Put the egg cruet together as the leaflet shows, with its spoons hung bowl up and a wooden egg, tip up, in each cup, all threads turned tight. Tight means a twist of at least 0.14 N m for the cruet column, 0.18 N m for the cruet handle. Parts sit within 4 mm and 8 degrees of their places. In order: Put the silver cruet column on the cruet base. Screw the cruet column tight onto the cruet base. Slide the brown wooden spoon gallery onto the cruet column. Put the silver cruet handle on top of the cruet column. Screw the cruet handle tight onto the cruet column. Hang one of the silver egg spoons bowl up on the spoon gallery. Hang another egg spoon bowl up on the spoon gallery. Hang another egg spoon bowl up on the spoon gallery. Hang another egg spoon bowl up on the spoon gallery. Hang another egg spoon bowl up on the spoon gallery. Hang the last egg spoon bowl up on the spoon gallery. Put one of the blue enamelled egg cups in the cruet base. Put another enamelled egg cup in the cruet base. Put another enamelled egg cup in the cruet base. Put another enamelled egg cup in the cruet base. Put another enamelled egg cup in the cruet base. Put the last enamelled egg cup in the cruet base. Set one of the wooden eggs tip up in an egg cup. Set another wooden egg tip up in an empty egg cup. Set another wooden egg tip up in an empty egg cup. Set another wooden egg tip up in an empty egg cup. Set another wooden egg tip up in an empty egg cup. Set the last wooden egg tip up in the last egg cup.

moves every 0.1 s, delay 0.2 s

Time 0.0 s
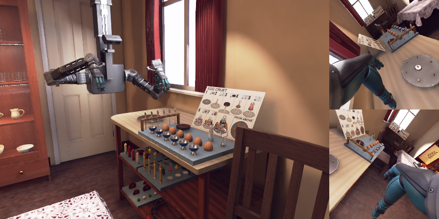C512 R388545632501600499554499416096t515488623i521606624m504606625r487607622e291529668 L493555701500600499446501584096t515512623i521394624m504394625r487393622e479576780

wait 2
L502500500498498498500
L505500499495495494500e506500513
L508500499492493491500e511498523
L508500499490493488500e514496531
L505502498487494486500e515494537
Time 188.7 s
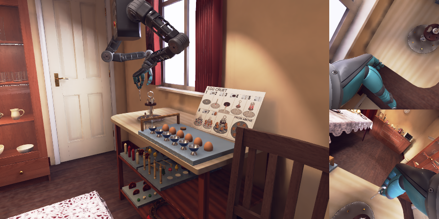C512 R453546652500600499410500456000t515539624i516554626m506545562r490543556e519476595 L451539740430571491430430484096t515512623i521394624m504394625r487393622e378488746

R511499552
R520504545500502500500
R522510535500502500500
R518514522
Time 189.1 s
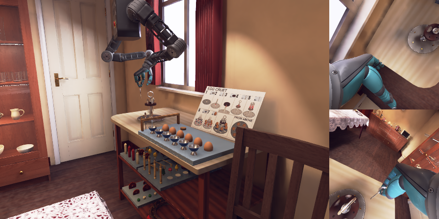C512 R453545677500600500409500460000t515539624i516554626m506545562r490543556e518481614 L451539740430571491430430484096t515512623i521394624m504394625r487393622e378488746

R511515511
R505511504
R501506501
hold
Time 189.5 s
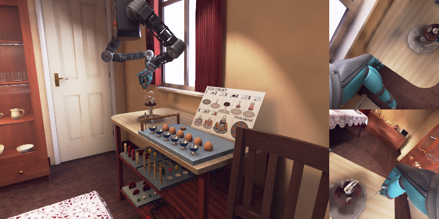C512 R460551685500600499408500461000t515539624i516554626m506545562r490543556e517482621 L451539740431571491430430484096t515512623i521394624m504394625r487393622e378488746

R500500500
hold
R502500497
R505500492
R509500486
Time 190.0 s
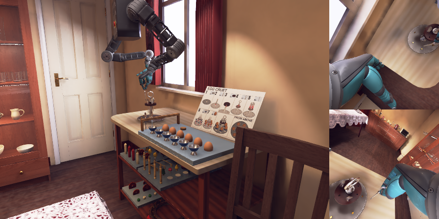C512 R460552685500600500408500461000t515539624i516554626m506545562r490543556e516482621 L451539740431571491430430484096t515512623i521394624m504394625r487393622e378488746

R512500482
R512500480
R511500481
R509500485
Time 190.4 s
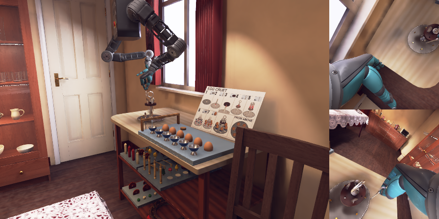C512 R463552680500600500408500461000t515539624i516554626m506545562r490543556e518481615 L451539740431571491430430484096t515512623i521394624m504394625r487393622e378488745

R506501491
R503502495
R501504498
R500505499
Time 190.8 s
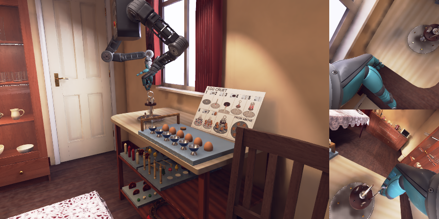C512 R466552674500600500408500461000t515539624i516554626m506545562r490543556e520479609 L451539740431571491430430485096t515512623i521394624m504394625r487393622e378488745

R500506500
R500505500
Rt503512496
hold
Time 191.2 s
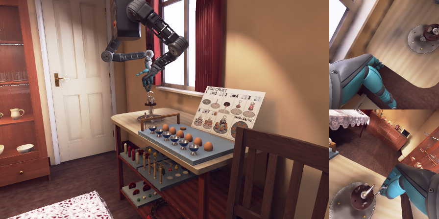C512 R467553673500600500408500461000t515539624i516554626m506545562r490543556e519479608 L451539740431571491430430484096t515512623i521394624m504394625r487393622e378488746

hold
R502504502
R503509504
R503519504
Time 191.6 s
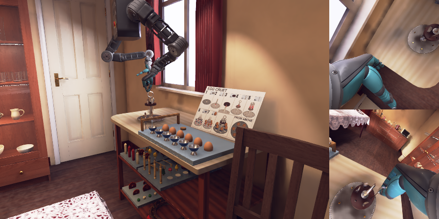C512 R467554673500600500408500461000t515539624i516554626m506545562r490543556e519480608 L451539740431571491430430484096t515512623i521394624m504394625r487393622e378488746

R501526503
R500528501
R501525500
R501520499e496504504
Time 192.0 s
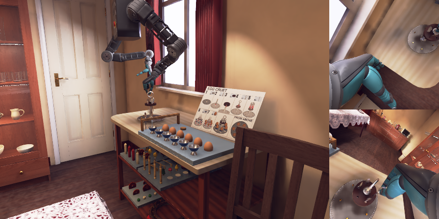C512 R468560674500600500408500461000t515539624i516553626m506545562r490543556e517482611 L451539740431571491430430484096t515512623i521394624m504394625r487393622e378488746

R500514500t502509497i502490496
Rt501503499i501497499
R499502501t500499500i500501500
Rt500497500i499503500
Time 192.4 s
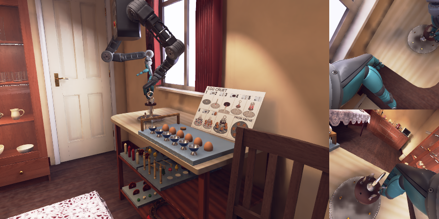C512 R468570674500600500408500461000t515539624i516553626m506545562r490543556e515484613 L451539740431571491430430484096t515512623i521394624m504394625r487393622e378489746

Rt500495500i499505500
hold
Rt500498500i500504500m500500502r500499502
Ri500502500m500497504r500499505
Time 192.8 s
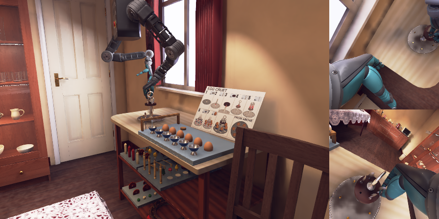C512 R468571675500600500408500461000t515536624i516556625m506545562r490543556e515484613 L451539740431571491430430484096t515512623i521394624m504394625r487393622e378488746

Rt500502500i500499500m500499512r500497510
R498500504500501500500t500504499i500495499m500499509r500498508
R496499510t500501500i500499500m500501506
R491499511500501500500
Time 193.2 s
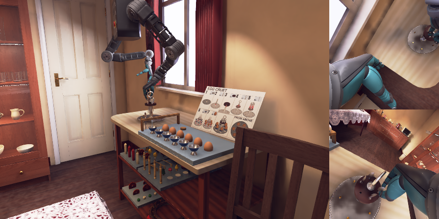C512 R468571675500600500408500461002t515534624i516560626m506543568r490541561e515484613 L451539740431571491430430484096t515512623i521394624m504394625r487393622e378488746

R488499508500501500500
R487500501
R487500496501501500500
R493500492500502500500
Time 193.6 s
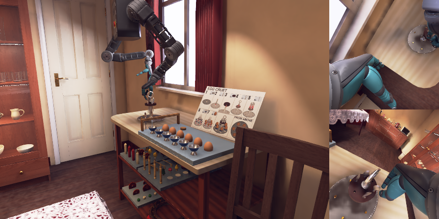C512 R465570678500600500407500463001t515535624i516558625m506544574r490540566e513486616 L451539740431571491430430484096t515512623i521394624m504394625r487393622e378489746

R501500490
R508500494
R512500499
R513500503
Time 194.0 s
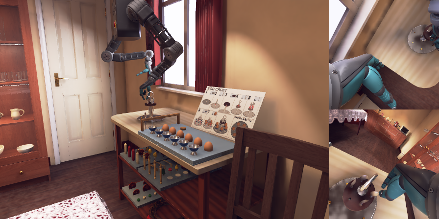C512 R461570677500600500407500464001t515535624i516558626m506544574r490540566e513486613 L451539740431571491430430485096t515512623i521394624m504394625r487393622e378489746

R512500503
R509500500
R506500498
R503500497
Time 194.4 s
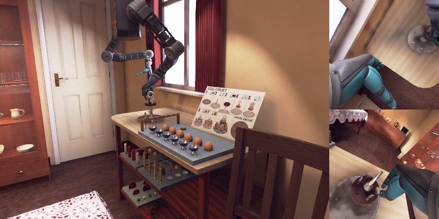C512 R467570676500600500407500464000t515536624i516558626m506544574r490540566e514485613 L451539740431571491430430484096t515512623i521394624m504394625r487393622e378488746

hold
R499500502
R498500506
R497500505
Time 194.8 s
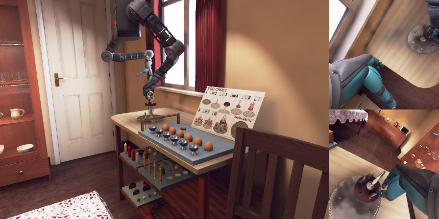C512 R468570675500600500407500464001t515535624i516558626m506544574r490540566e514485612 L451539740431571491430430485096t515512623i521394624m504394625r487393622e378488746

hold
hold
hold
R500494501t500496500i499504500
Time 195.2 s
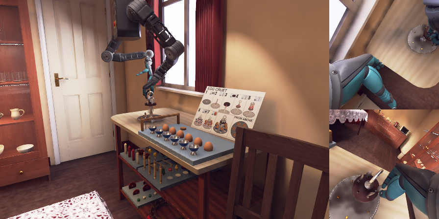C512 R468570677500600500407500464001t515535624i516558626m506544574r490540566e514485613 L451539740431571491430430484096t515512623i521394624m504394625r487393622e378488746

R500487501t500495500i499505500
R497477500
R492471500e509491497
R480475499500499500500
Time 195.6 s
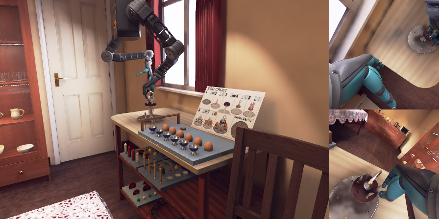C512 R467569677500600500407500464004t515533624i516560625m506544574r490540566e515484613 L451539740431571491430430484096t515512623i521394624m504394625r487393622e378488746

R469485497500498501500
R463495487500497501500
R467500476
R480503461500498500500
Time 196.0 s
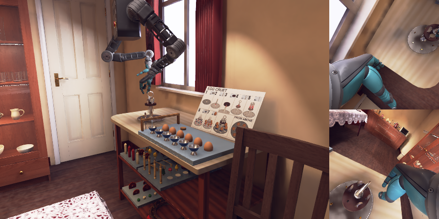C512 R462559677500600500407500463008t515531624i515563625m506544574r490540566e516483613 L451539740431571491430430484096t515512623i521394624m504394625r487393622e378488746

R493504451500497500500
R507505447500497500500
R514505447500497500500
R520504448500497500500
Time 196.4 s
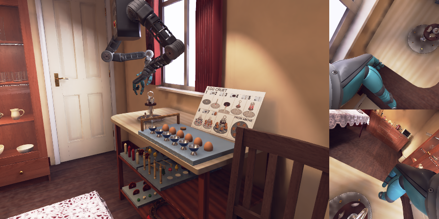C512 R450559662500600500409500460008t515531624i515563625m506544574r490540566e514483604 L451539740431571491430430484096t515512623i521394624m504394625r487393622e378488746

R521504449500497500500
R522504449499497500500
R522505449499497500500
R522505449500497500500e498472462
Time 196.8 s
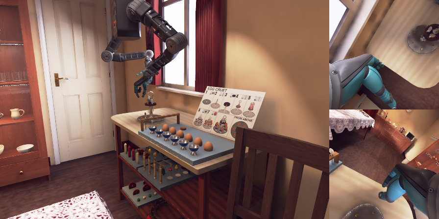C512 R457561641500600501410501456008t515531624i515563625m506544574r490540566e516475585 L451539740431571491430430485096t515512623i521394624m504394625r487393622e378488745

R522504449500497500500
R522504450
R522504450499498500500e483474463
R522505449500497500500e479476465
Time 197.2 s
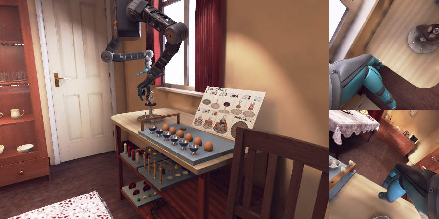C512 R466563619500600501412500452008t515531624i515563625m506544574r490540566e514464568 L451539740431571491430430485096t515512623i521394624m504394625r487393622e378489745

R521506450500497500500e480477470
R519510456500497500500
R516514464
R510516478499498500500
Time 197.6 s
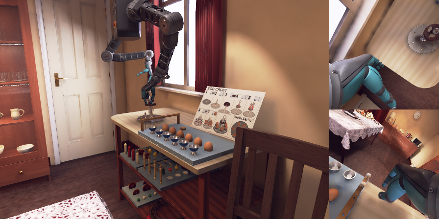C512 R474565598500600501414500449008t515531624i515563625m506544574r490540566e506453554 L451539740431571491430430485096t515512623i521394624m504394625r487393622e378488745

R504514488
R501509497
hold
hold
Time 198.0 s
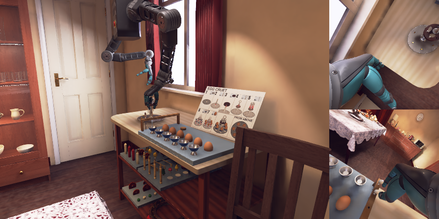C512 R479571587499600500415499447008t515531624i515563625m506544574r490540566e504452552 L451539740431571491430430484096t515512623i521394624m504394625r487393622e378488745

hold
R501502501
R501506501
R501511500
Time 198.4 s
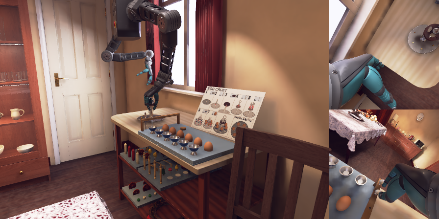C512 R479572587499600500415499447008t515531624i515563625m506544574r490540566e504452552 L451539740431571491430430484096t515512623i521394624m504394625r487393622e378488746

R500514500500500499500t500504500i501495500
R500512500
R500508500t500504500i501494500
R501504500t499504500i500495500
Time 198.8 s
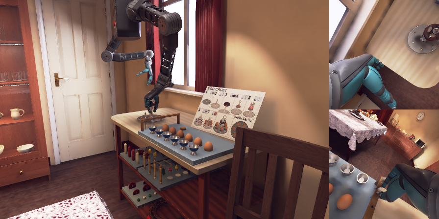C512 R479576587500600500415500447005t515532624i516561626m506544574r490540566e505455554 L451539740431571491430430484096t515512623i521394624m504394625r487393622e378488746

Ri500495500
Rt500504500i501494500
Rt501504500
Rt501502500
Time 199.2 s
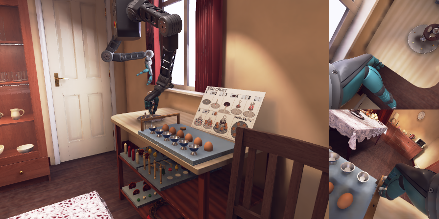C512 R479578587500600500415500447000t515537624i516555626m506544574r490540566e506456555 L451539740431571491430430484096t515512623i521394624m504394625r487393622e378488746

Rt501506498i501492497m500500499r500500499
Rt501511496i502488495m500500497r500500497
Rt501513495i502487495
R500499500t501514495i502487495m500500497r500500497
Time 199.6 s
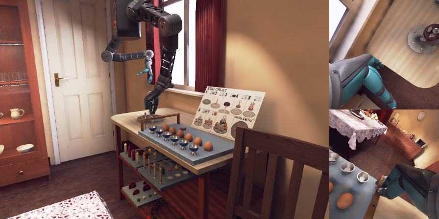C512 R479578587500600500415500447000t515537625i517553626m506544573r490540565e506456555 L451539740431571491430430484096t515512623i521394624m504394625r487393622e378488746

R500494500m500500497r500500497
R500487500t502512496i502486495m500500497
R501474500m500500497r500500497
R501462500
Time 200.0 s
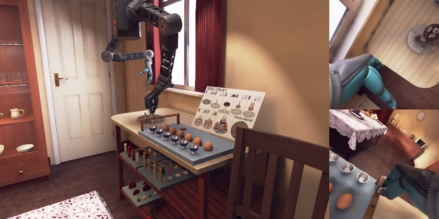C512 R479577587500600500415500447000t514539624i517553626m506544570r490541561e506456555 L451539740431571491430430484096t515512623i521394624m504394625r487393622e378488746

R500453500500499500500m500500497r500501497
R500450502500497500500
R500456510500494500500t503513496m500500497r500501498
R500465519500491500500
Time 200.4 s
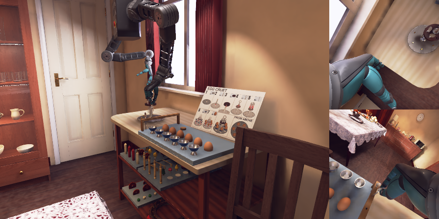C512 R479560587501600500416500446000t515538624i518552626m506544566r490541558e501446547 L451539740431571491430430485096t515512623i521394624m504394625r487393622e378488745

R499477534500489501500
R499486545500488501500m500501499r500501499e533522529
R499492553500487500500
R499493554500486500500
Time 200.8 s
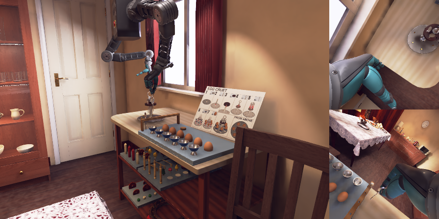C512 R479547594500600500422500437000t515539624i518552626m506544563r490542556e500443546 L451539739431571491430430485096t515512623i521394624m504394625r487393622e378488746

R498494554500486500500
R497494554500487500500
R493494554500487500500
R488493553500487500500
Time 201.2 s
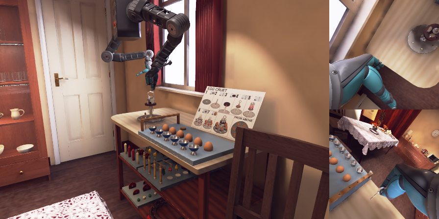C512 R479544619500600500438500421000t515539624i518552626m506545563r490543556e516455564 L451539740431571491430430484096t515512623i521394624m504394625r487393622e378489746

R479494549500486500500t504512495
R472494545501486500500
R465495542501487500500
R463496540500487500500e491522565
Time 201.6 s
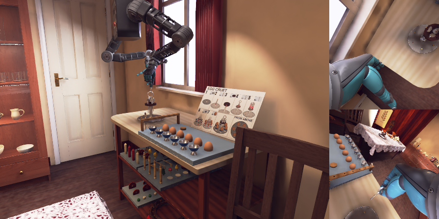C512 R473541641500600500455500411000t515539624i519552626m506545563r490543556e525467590 L451539740430571491430430484096t515512623i521394624m504394625r487393622e378489746

R461502538500487501500e486518568
R463510536500487500500
R469519529501488500500
R477524522501489500500
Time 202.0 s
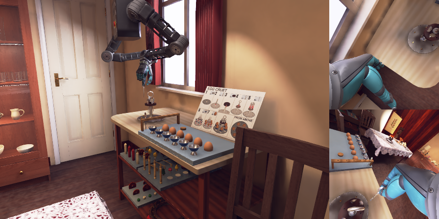C512 R458541658500600500473500404000t516539624i519552626m506545563r490543556e522477617 L451539740430571491430430484096t515512623i521394624m504394625r487393622e378488746

R488523513500493500500
R494517506500497500500
hold
R500502500
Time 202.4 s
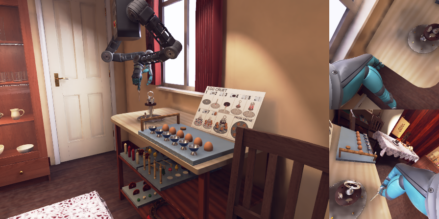C512 R450550666501600500485500401000t516539624i519552626m506545563r490543556e513483633 L451539740430571491430430484096t515512623i521394624m504394625r487393622e378489746

Rt504512496
hold
R501500500
R506500499
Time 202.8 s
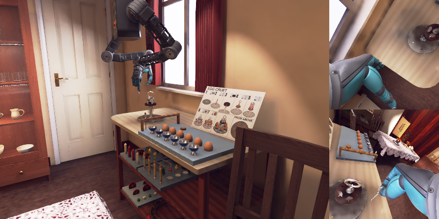C512 R450551666501600500485500401000t516539624i519552626m506545563r490543556e512483634 L451539740431571491430430484096t515512623i521394624m504394625r487393622e378489746

R513500498
R520500498
R523501497
R523501497
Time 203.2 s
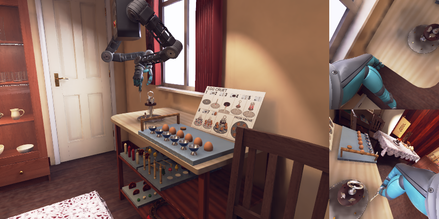C512 R453551666501600500485500401000t516538624i519552626m506545563r490543556e514482632 L451539740431571491430430484096t515512623i521394624m504394625r487393622e378489746

R521502497
R514502499
R508502499
R503503500
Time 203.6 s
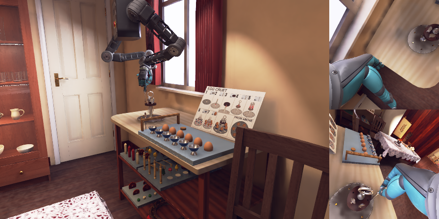C512 R462552664500600500485500401000t516538624i519552626m506545563r490543556e518479628 L451539740431571491430430484096t515512623i521394624m504394625r487393622e378489745

R501504500
R500505500
R499506500
hold
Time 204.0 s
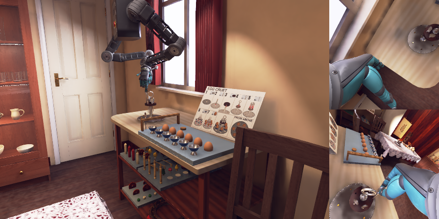C512 R464553664501600500485500401000t516538624i519552626m506545563r490543556e519478627 L451539740431571491430430484096t515512623i521394624m504394625r487393622e378489746

R500502500
hold
hold
R498501502t505512496
R497504505
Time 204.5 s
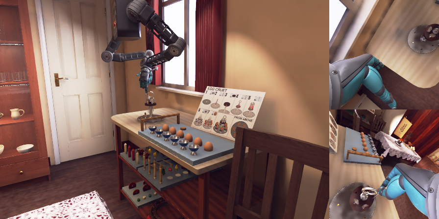C512 R464555664500600500485500401000t516538624i519552626m506545563r490543556e519479627 L451539740431571491430430484096t515512623i521394624m504394625r487393622e378489746

R496510509
R497516509
R498521506
R501525502
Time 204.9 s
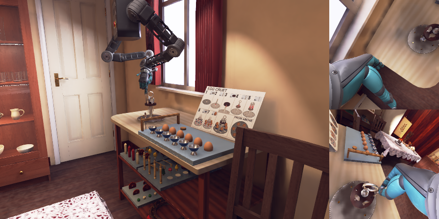C512 R463557666500600500485500401000t518538624i519552626m506545563r490543556e517480629 L451539740431571491430430484096t515512623i521394624m504394625r487393622e378489746

R503523500
R502520500t501513496
R502514500
R502510500t501510497i500489496
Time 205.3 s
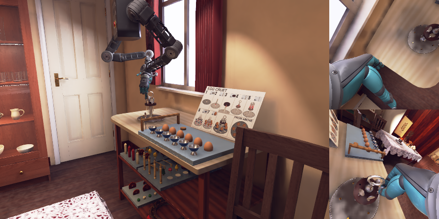C512 R463566668501600500485500401000t518538624i519552626m506545563r490543556e514483631 L451539740431571491430430484096t515512623i521394624m504394625r487393622e378489746

R500505500t501503499i500496499
Rt501499500i501501500e496504496
R499501500t501497500i501503500
Rt501495500i500507501
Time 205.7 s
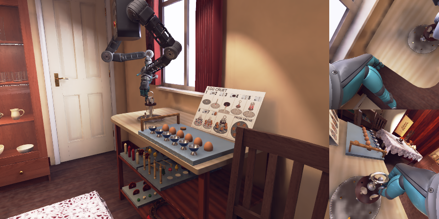C512 R463570668500600500485500401000t517537624i518553626m506545563r490543556e512484632 L451539740431571491430430484096t515512623i521394624m504394625r487393622e378489746

Rt499495500i499511500m500499505r500498504
Rt497496500i497512499m500498507r500497506
Rt497501500i497505498m500498507r500498508
Ri498500500m500500506
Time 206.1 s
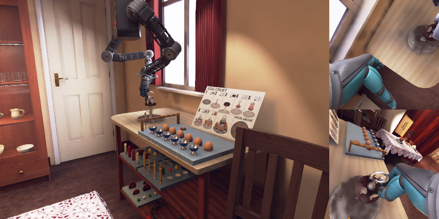C512 R463571668500600500485500401005t518531625i518558627m506544566r490541558e511485631 L451539740431571491430430484096t515512623i521394624m504394625r487393622e378488746

Ri499498500m500501504r500500504
R499500500i500498500m500500502
Rm500500502
hold
